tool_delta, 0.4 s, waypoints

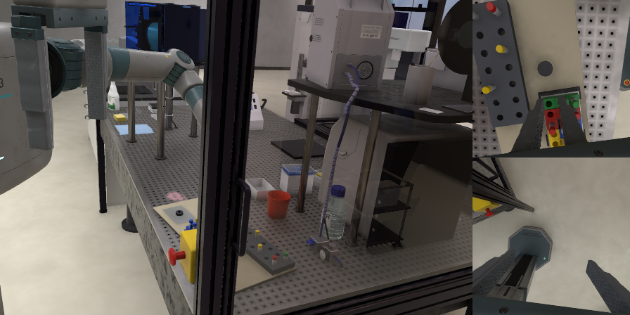R -198 150 505, 0 100 0, -14 0 -99, 128. L -3 649 1151, 0 100 0, -83 0 -56, 25. Base. Camera 1597, 2 34 94, 100 -7 0

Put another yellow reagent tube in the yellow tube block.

R501500500500500500500 L535384511501500500500 B500500500
